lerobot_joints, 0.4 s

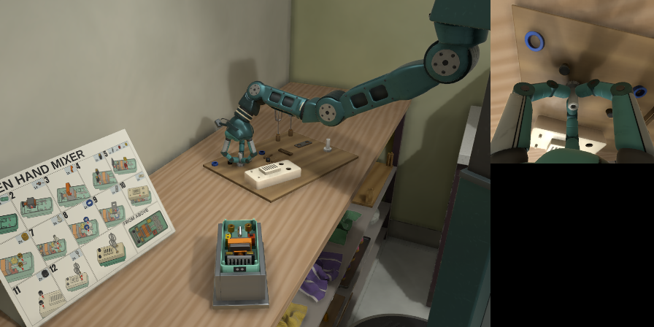R joints -21 52 46 34 -77 119, 610 268 24, 0 0 -100, -18 -98 0, 10, tips 0 -12 137, 12 7 137, -12 7 137. Torso joints 625. Base. Camera -552 998 702, 75 -49 -45, -55 -84 -1
{"j1.pos": -21.0, "j2.pos": 51.8, "j3.pos": 45.6, "j4.pos": 34.3, "j5.pos": -76.6, "j6.pos": 119.2, "grip.pos": 7, "thumb_x.pos": 0.0, "thumb_y.pos": -12.1, "thumb_z.pos": 136.9, "index_x.pos": 12.3, "index_y.pos": 7.1, "index_z.pos": 137.1, "middle_x.pos": -12.1, "middle_y.pos": 7.0, "middle_z.pos": 137.1, "t1.pos": 624.9, "forward.pos": 0.0, "left.pos": 0.0, "turn_left.pos": 0.0}

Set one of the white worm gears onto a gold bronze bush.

{"j1.pos": -21.0, "j2.pos": 51.8, "j3.pos": 45.9, "j4.pos": 34.3, "j5.pos": -76.9, "j6.pos": 119.4, "grip.pos": 9, "thumb_x.pos": 0.0, "thumb_y.pos": 10.7, "thumb_z.pos": 115.5, "index_x.pos": -16.4, "index_y.pos": -9.3, "index_z.pos": 103.2, "middle_x.pos": 16.8, "middle_y.pos": -9.5, "middle_z.pos": 103.2, "t1.pos": 624.9, "forward.pos": 0.0, "left.pos": 0.0, "turn_left.pos": 0.0}
